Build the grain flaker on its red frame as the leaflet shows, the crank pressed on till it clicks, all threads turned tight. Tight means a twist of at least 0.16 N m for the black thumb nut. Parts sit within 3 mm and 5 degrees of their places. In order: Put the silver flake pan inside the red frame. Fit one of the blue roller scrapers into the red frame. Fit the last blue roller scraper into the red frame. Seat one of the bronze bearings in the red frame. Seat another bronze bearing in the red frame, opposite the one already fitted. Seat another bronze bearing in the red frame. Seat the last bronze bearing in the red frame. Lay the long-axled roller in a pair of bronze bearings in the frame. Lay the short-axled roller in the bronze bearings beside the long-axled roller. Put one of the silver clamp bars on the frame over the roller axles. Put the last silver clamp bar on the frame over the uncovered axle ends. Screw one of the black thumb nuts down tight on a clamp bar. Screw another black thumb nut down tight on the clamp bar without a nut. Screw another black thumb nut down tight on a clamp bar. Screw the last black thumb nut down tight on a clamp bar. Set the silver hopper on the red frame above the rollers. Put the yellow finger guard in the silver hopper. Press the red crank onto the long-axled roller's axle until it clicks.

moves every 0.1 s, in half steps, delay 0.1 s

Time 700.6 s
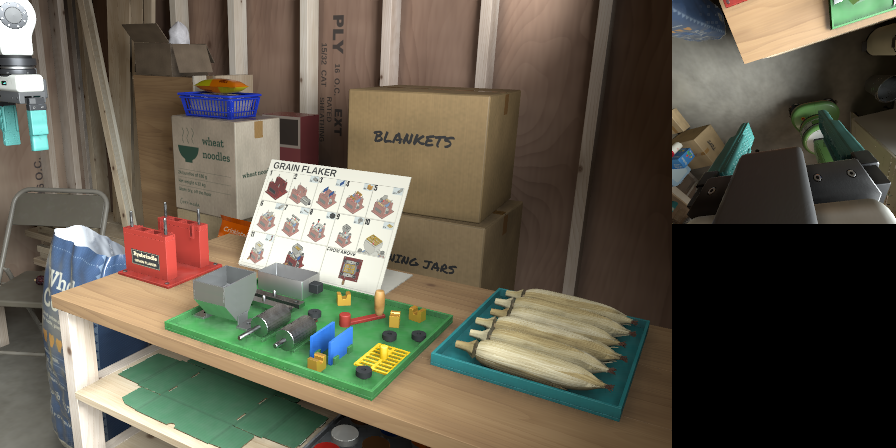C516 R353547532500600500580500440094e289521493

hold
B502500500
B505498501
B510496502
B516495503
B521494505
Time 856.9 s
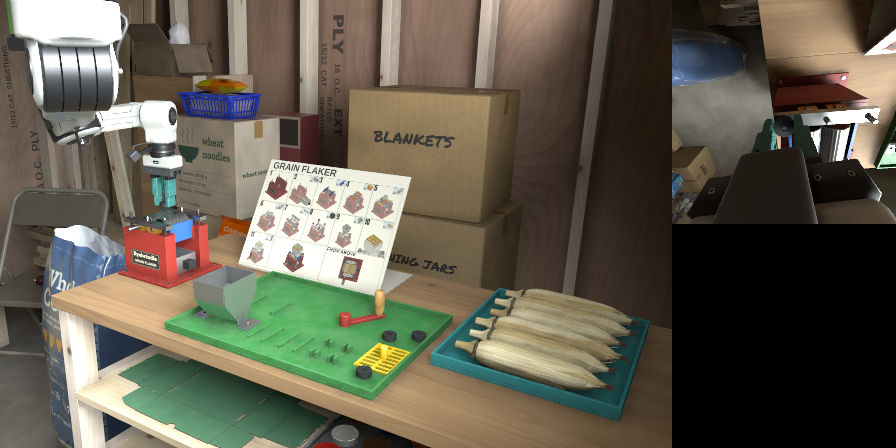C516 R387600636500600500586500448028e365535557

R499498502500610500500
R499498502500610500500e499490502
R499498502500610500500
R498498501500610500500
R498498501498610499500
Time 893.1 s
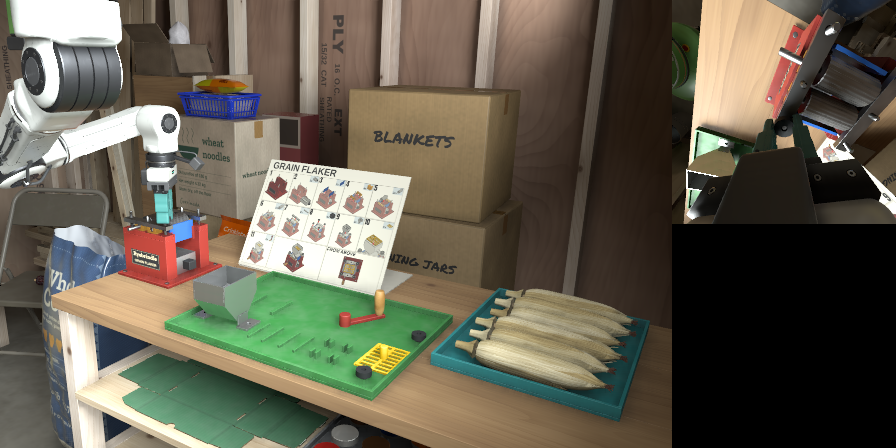C516 R398600596500600500505500600026e345553534

R500500500498610499500
R500500500500608500500e489468509
R500500500500608500500
R500500500500608500500
R500500500500610500500e493472508
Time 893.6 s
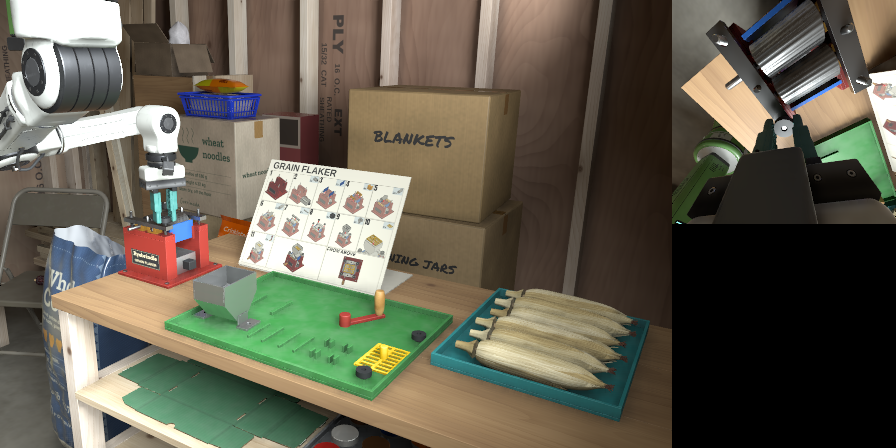C516 R398600596500600500586500551026e342545536

R500500500500610500500
R500500500500608500500
R500500500500608500500e497474510
R500500500498610499500
R500498500498610499500
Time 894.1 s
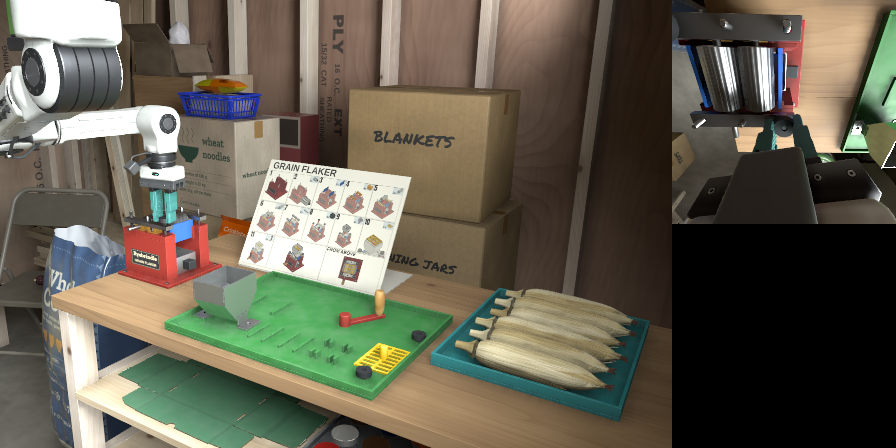C516 R398600596500600500590500457026e340538538

R500498500498608499500e498476508
R500498500500608500500
R500498500500610500500
R500498500498610499500
R500498500498608499500e498478506
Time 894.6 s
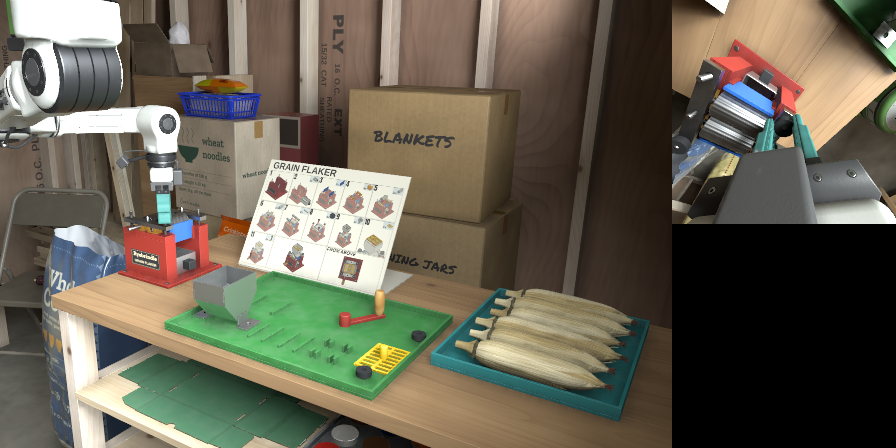C516 R398600596500600500514500401026e339533539

R500498500498608499500
R500498500498610499500
R500498500498610499500e500480506
R500498500500608500500
R500498500500608500500
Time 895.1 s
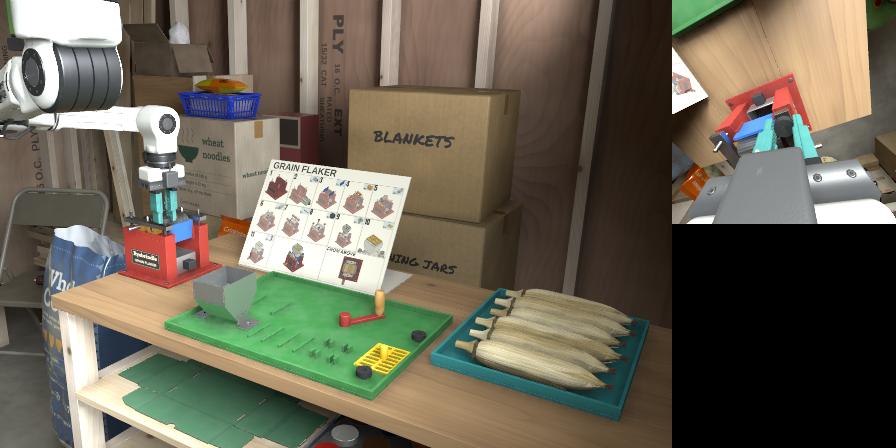C516 R398600596500600500425500433026e339529540

R500498500500610500500
R500498500500610500500e501484504
R500498500500610500500
R500498500500586500500
R500498500500544500500
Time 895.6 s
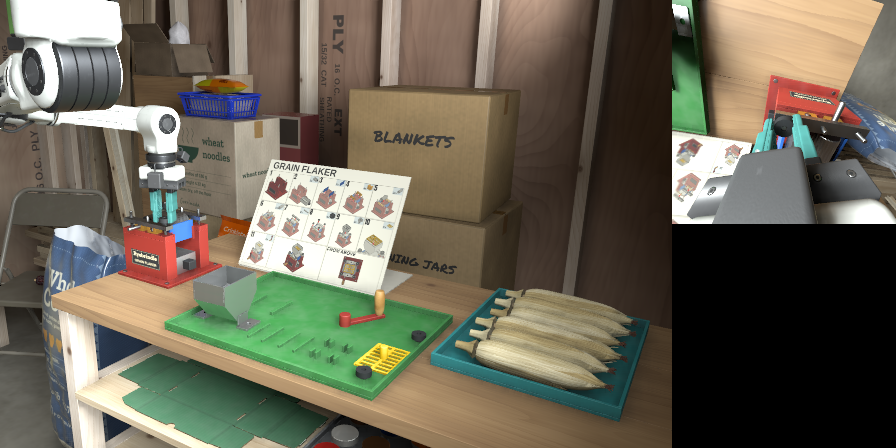C516 R398600596500600500403500524026e339525541

hold
hold
hold
hold
R500496500
hold
hold
R500496500500500500510
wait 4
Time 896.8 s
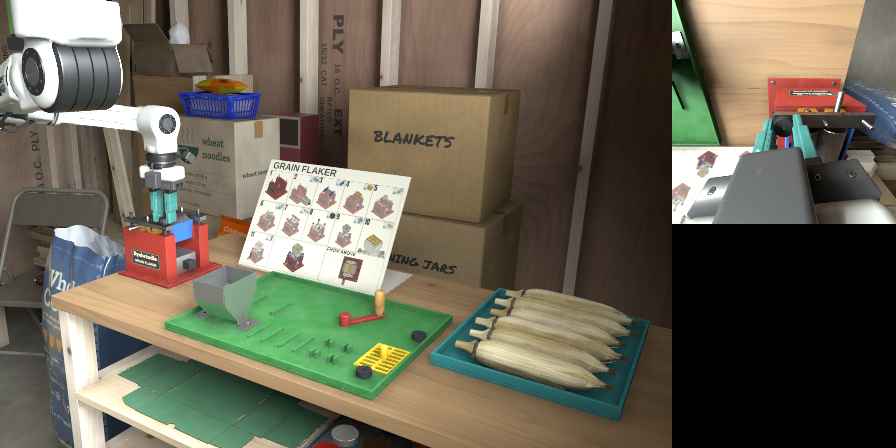C516 R398600596500600500406500534030e339525541

hold
R500500500500492500500
R500502500500476500500
R500502500500448500500e503502503
R501500498500416500500
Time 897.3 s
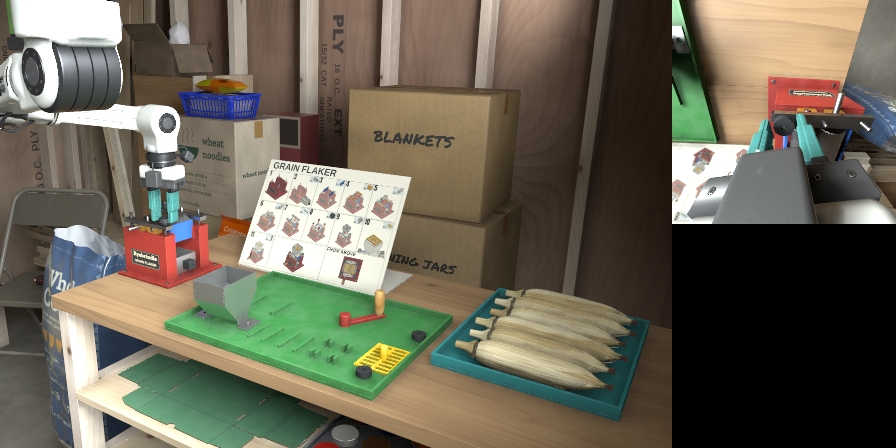C516 R398600597500600500404500527036e339525541

R501498498500396500500
R500500500500388500500e501510498
R500500500500386500500
R500498500499386502500
R501500498500386500500
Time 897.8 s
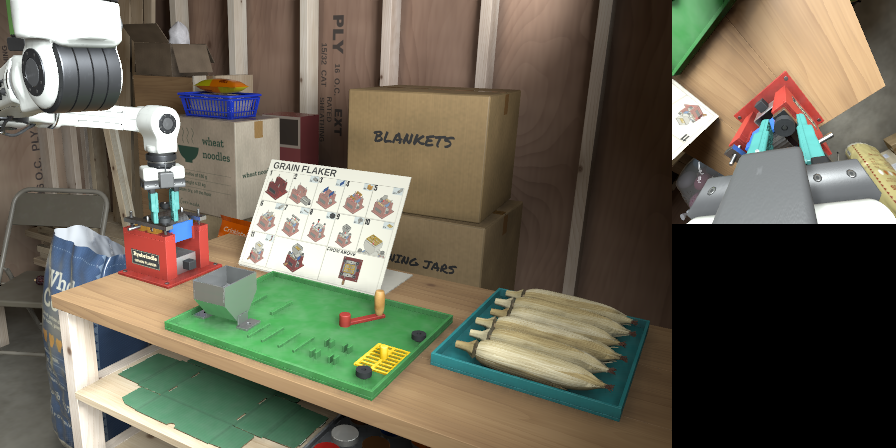C516 R398600597500600500418500442036e339527541

R500500500500384500500e501514496
R498500499500384500500
R498500499499386502500
R501500498499386502500e503520497
R502498501500386500500
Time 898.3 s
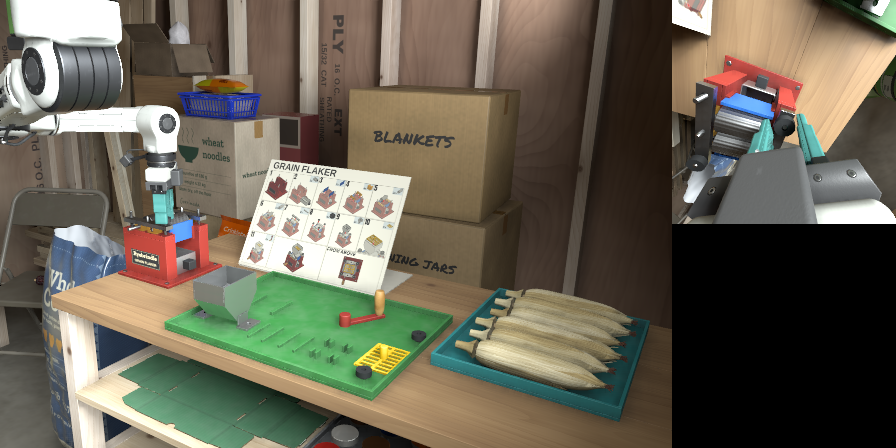C516 R398600596500600500508500400036e339532539

R500500500502386501500e501514496
R500500500499386502500
R501498498499386502500
R501500498500386500500
R500500500502386501500e502522492
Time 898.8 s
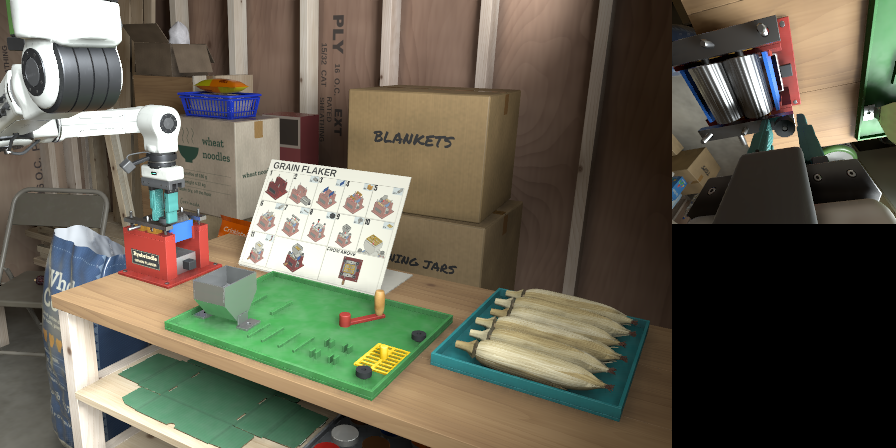C516 R398600596500600499589500455036e340537538

R500500500502386501500
R500498500500386500500
R500500500500384500500e508526494
R500500500500386500500
R501500498500386500500e510524495
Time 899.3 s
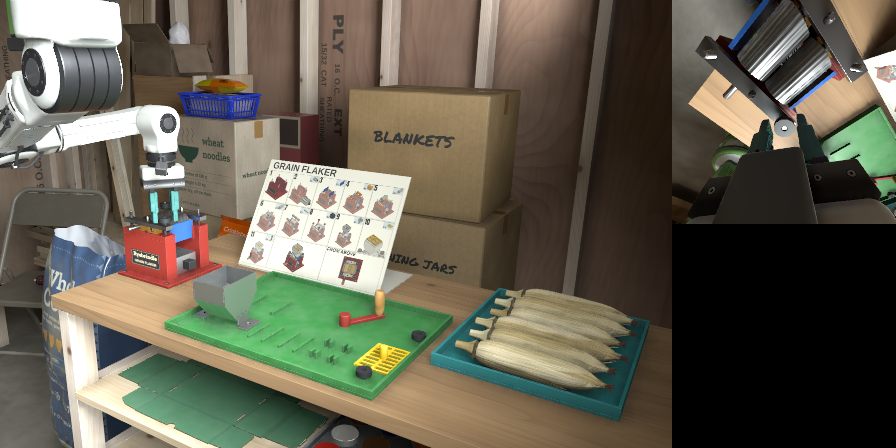C516 R398600596500600500584500554036e342544536

R500500500500386500500
R500498500499386502500
R500500500499386502500e514530494
R500500500502386501500
R500500500502410501500
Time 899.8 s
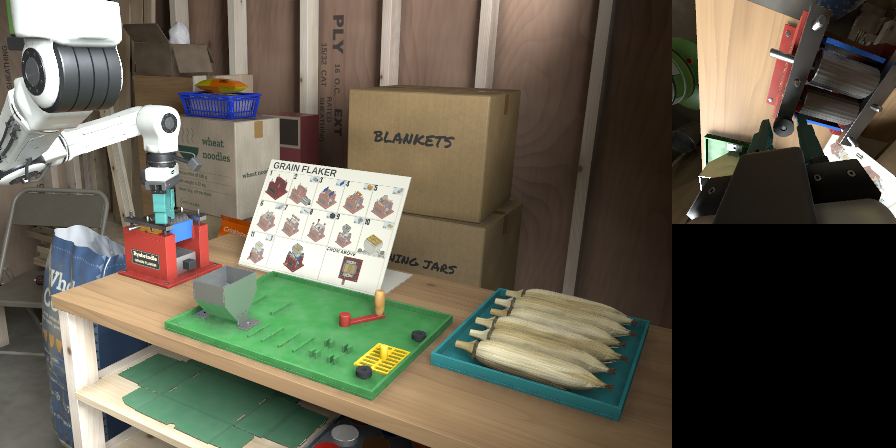C516 R398600596500600499497501600036e345552535

R501500498500454500500
hold
R500498500
R500498500500500500464
hold
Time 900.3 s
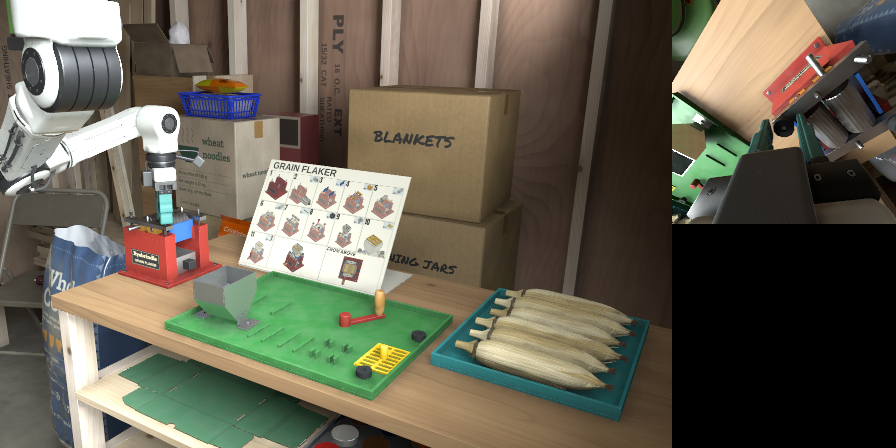C516 R398600596500600500458500591036e347556533

hold
hold
hold
hold
R500500500500524500500e493486504
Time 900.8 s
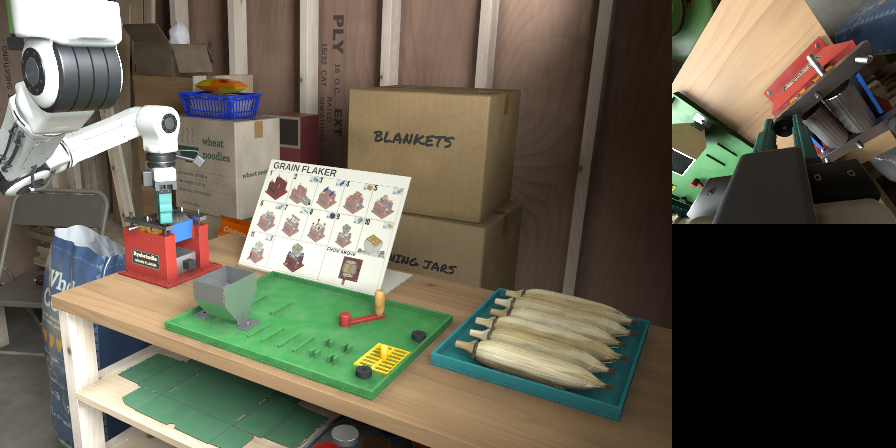C516 R398600596500600499457501591026e347556534

R500500500500566500500
R500500500500596500500
R500500500500608500500e485468508
R500500500500608500500
R500498500500608500500
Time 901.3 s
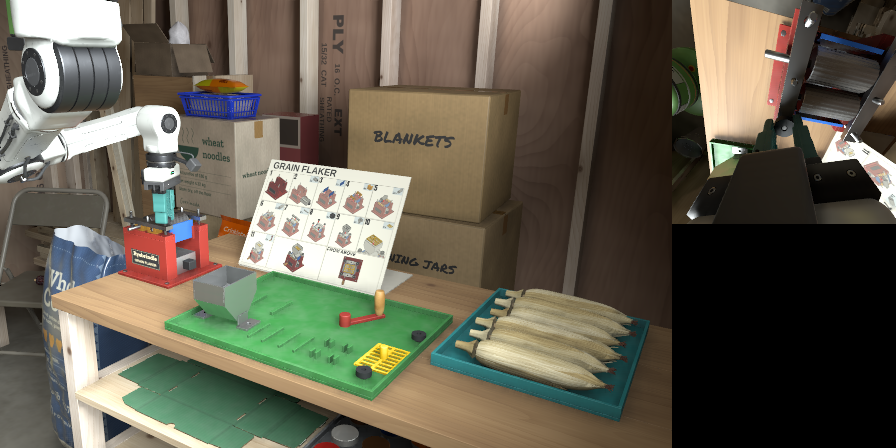C516 R398600596500600499525501597026e344550535

R500498500500610500500e490470507
R500498500500610500500
R500498500500610500500e490468507
R500498500498608499500
R500498500498608499500
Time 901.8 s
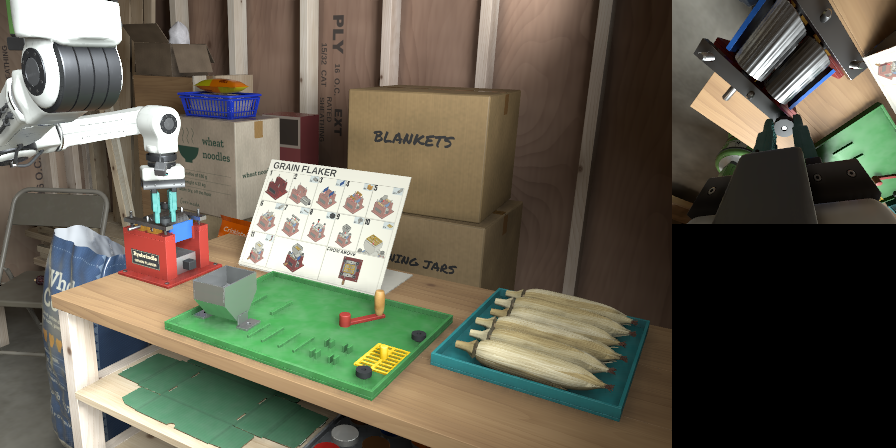C516 R398600596499600500594501533026e341543537

R500498500498608499500e494474507
R500498500500610500500
R500498500498610499500
R500498500498610499500e496474507
R500498500498608499500
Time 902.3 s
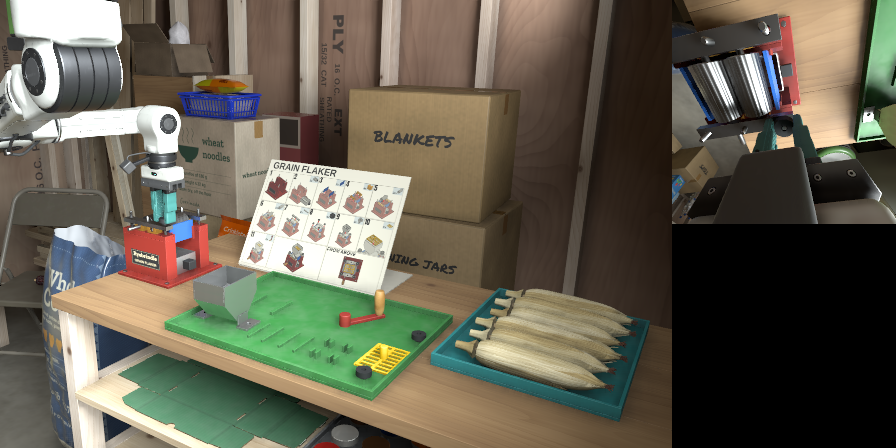C516 R398600596499600500580500440026e340537538

R500498500498608499500
R500498500499608498500
R500498500499610498500e498478506
R500498500498610499500
R500498500500608500500
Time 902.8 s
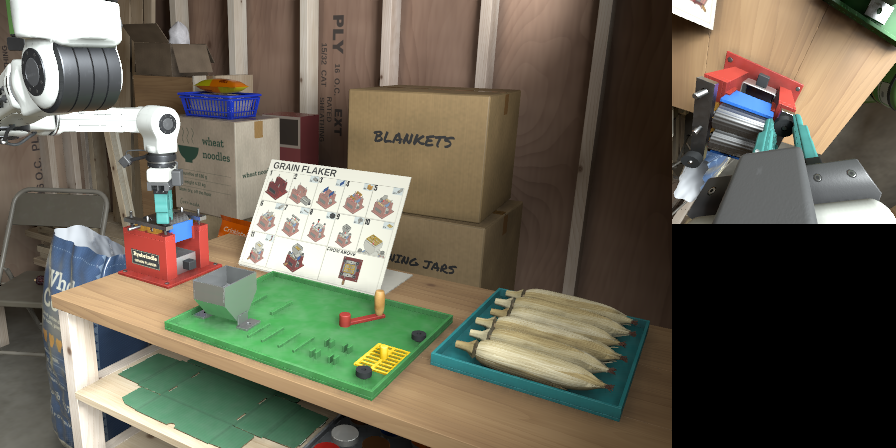C516 R398600596500600500494500400026e339532540

R500498500500608500500
R500498500498610499500e500480506
R500498500498610499500
R500498500500608500500
R500498500500608500500
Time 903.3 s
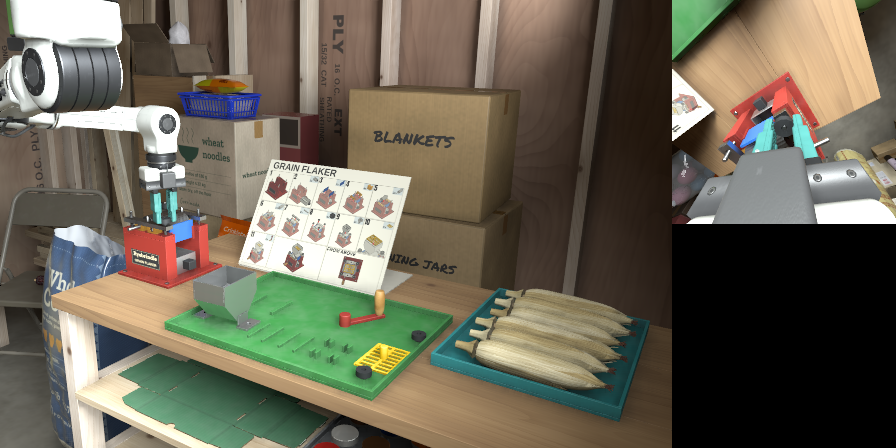C516 R398600596500600500414500449026e339527541

R500498500500610500500e499480504
R500498500500610500500
R500498500500586500500
R500498500500544500500
hold
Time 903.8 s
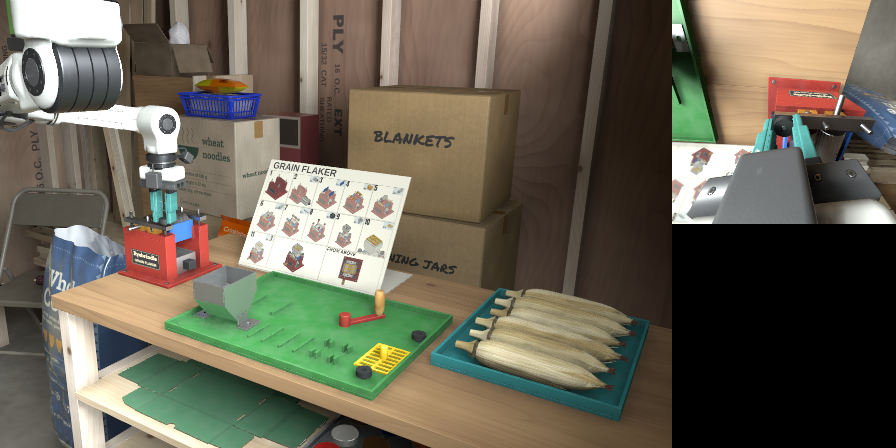C516 R398600596500600500405500532026e339524541

hold
hold
R500496500500500500510
hold
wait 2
R500500500
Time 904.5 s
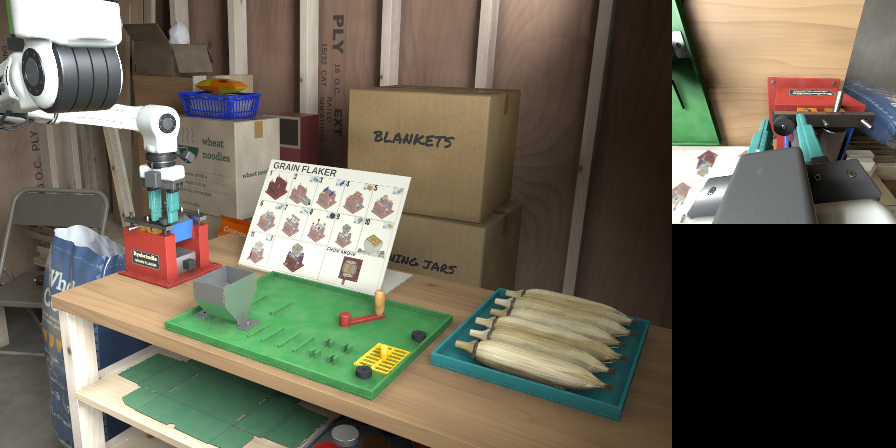C516 R398600596500600500406500534036e339524541

hold
R500502500500492500500
R501502498500476500500
R501500498500450500500
R500500500500416500500e502506501
R500500500500394500500
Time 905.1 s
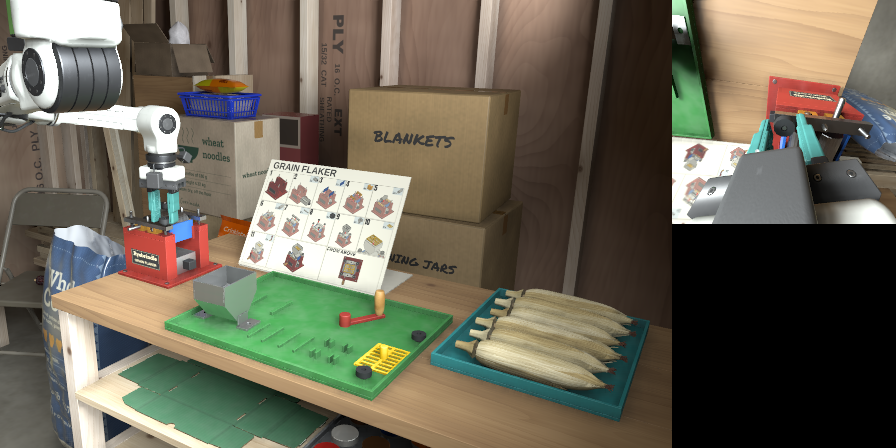C516 R398600596500600500401500517036e339525541

R500500500500388500500
R501500498500386500500e502514499
R500500500499386502500
R500498500499386502500
R500500500500386500500e501516496
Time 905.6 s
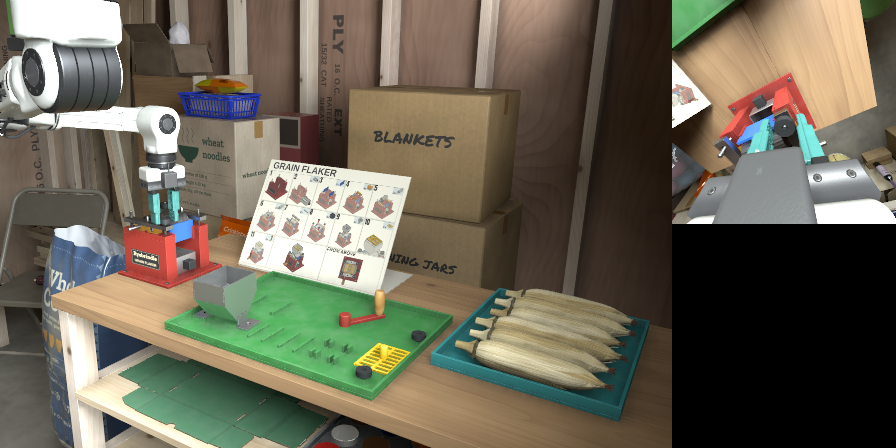C516 R398600596500600500432500427036e339528541

R501500498502386501500
R498498499501384502500
R500500500500384500500e501516496
R500500500500386500500
R500500500500386500500
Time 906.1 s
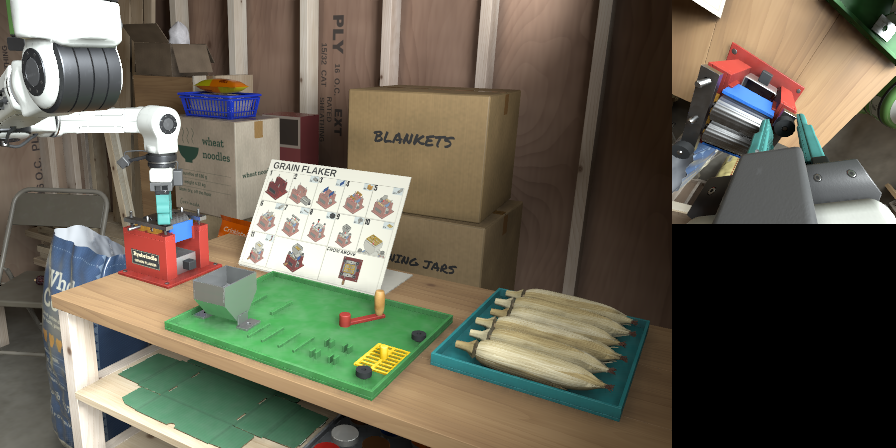C516 R398600596500600500528500404036e339533539

R500498500500386500500e504520495
R500498500500386500500
R501500498499386502500
R501500498499386502500e506522495
R500500500502386501500
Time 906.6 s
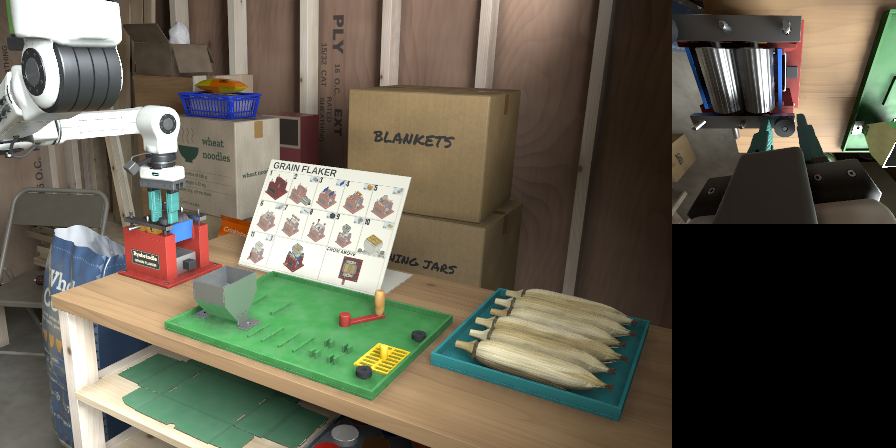C516 R398600596500600499597500475036e340539538

R500498500502386501500e504522493
R500500500500386500500
R500500500500386500500e509524496
R500500500500384500500
R501498498500386500500
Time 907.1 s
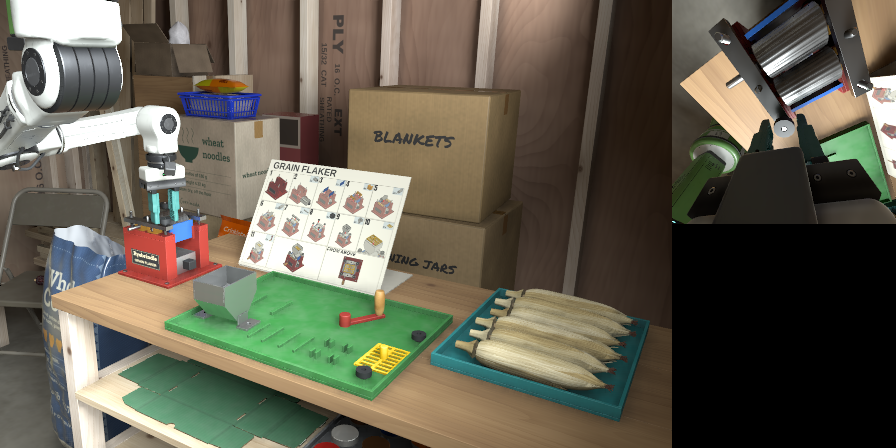C516 R398600596500600500572500570036e342545536

R501500498500386500500e512528493
R500500500501386502500
R500498500501386502500
R502500499500410500500e512524495
R500500500500454500500
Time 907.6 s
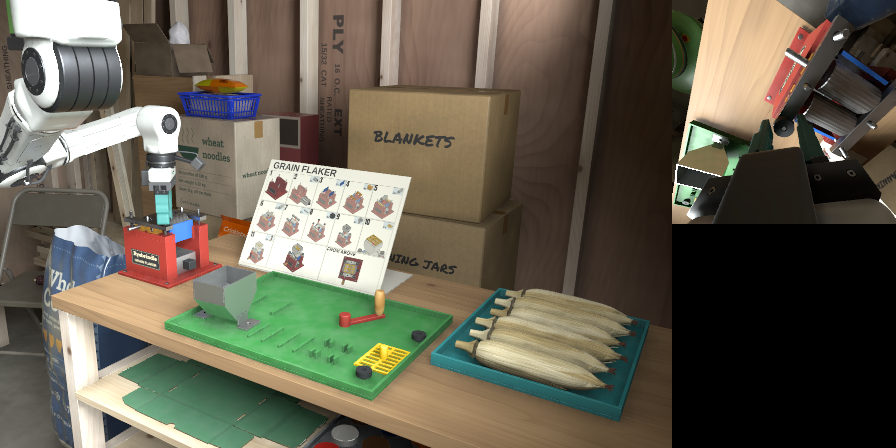C516 R398600596499600500477500597036e345553534

hold
hold
R500500500500500500464
hold
hold
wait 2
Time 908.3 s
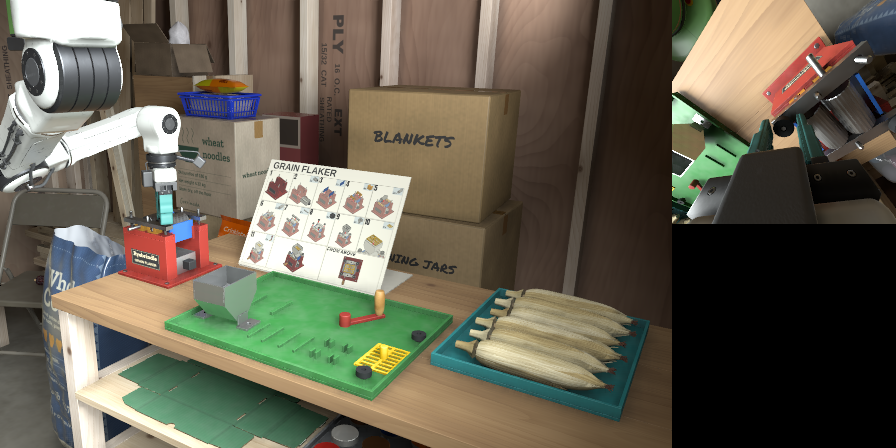C516 R398600596500600499457500590033e346554534

R500498500
hold
hold
R500498500500524500500
R500498500500566500500
R500498500501596498500e486472506
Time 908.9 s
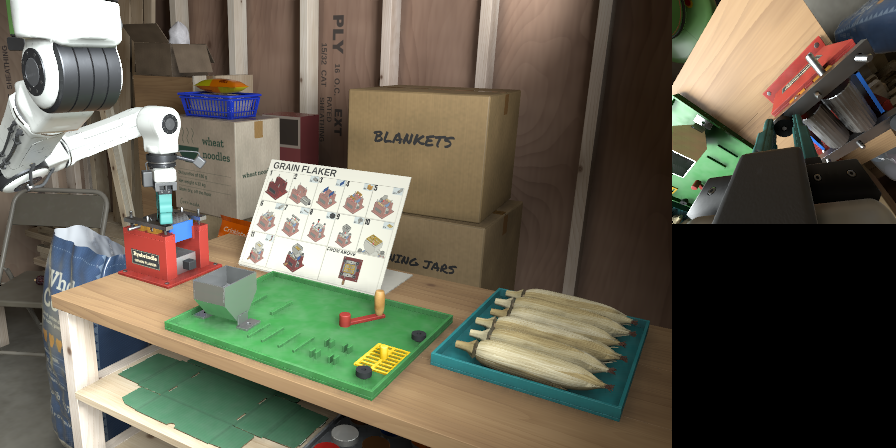C516 R398600596500600499463500593026e346554534

R500498500501608498500
R500498500500608500500
R500498500500608500500e489468509
R500498500500610500500
R499498502498610499500
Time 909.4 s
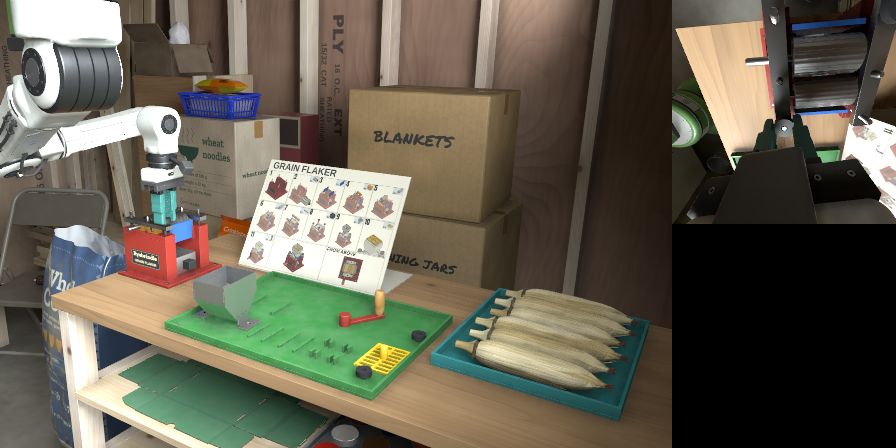C516 R398600596500600500552500586026e342547536

R499498502498608499500e491472508
R499498502500608500500
R500498500500610500500
R500498500500610500500e494472507
R500498500500608500500
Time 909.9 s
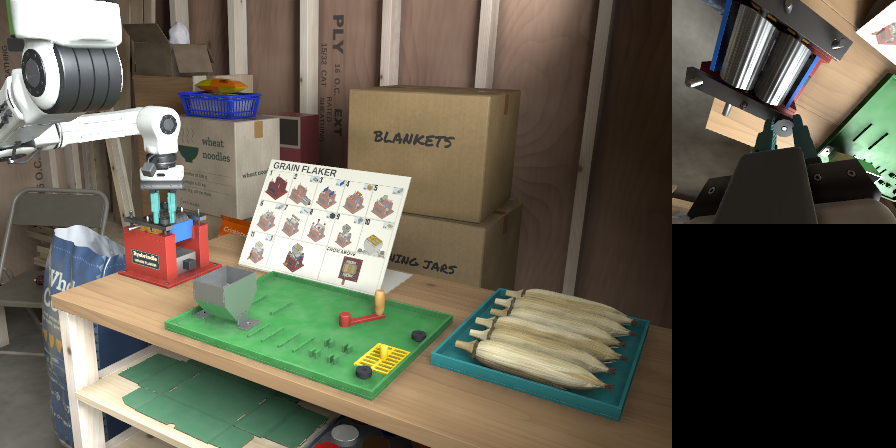C516 R398600596500600500600500504026e340541537

R499498502500608500500
R499498502498610499500e498476508
R499498502498610499500
R500498500500608500500
R500498500500608500500e498480506
